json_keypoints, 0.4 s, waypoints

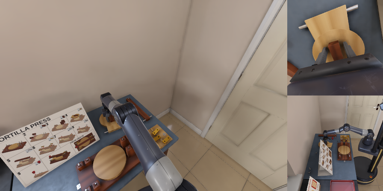R 689 233 837, -1 0 -100, -22 98 0, 54. Base. Camera 26 133 1566, 76 -20 -61, -25 -97 0
{"arm": {"points": [689.6, 233.2, 957.3, 697.0, 197.3, 837.2, 681.0, 269.4, 837.4]}, "base": [0.0, 0.0, 0.000]}

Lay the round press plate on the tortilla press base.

{"arm": {"points": [690.2, 233.0, 957.1, 694.0, 213.1, 837.0, 685.1, 253.3, 837.1]}, "base": [0.2, -0.2, 0.000]}
